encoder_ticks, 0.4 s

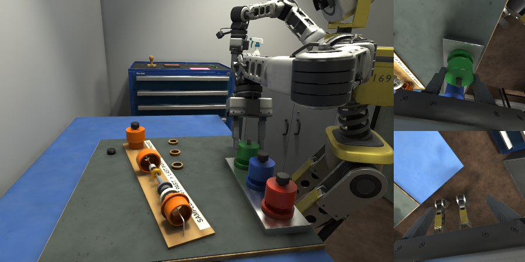R joints 137 37 -123 110 -56 79 -122, 391 -157 1044, 0 0 -100, 0 -100 0, 110. L joints 83 74 -88 138 83 -110 -3, 266 323 907, -13 35 -93, -92 -38 -2, 55. Torso joints 371. Base. Camera 218 941 1170, 28 -89 -35, -95 -30 3
3609,2473,648,3295,1412,2945,659,110,2993,2886,1042,3622,2991,796,2016,55,371,0,0,2048

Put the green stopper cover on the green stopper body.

3610,2472,649,3295,1412,2946,661,110,2987,2900,1038,3629,2989,801,2008,45,370,0,0,2048
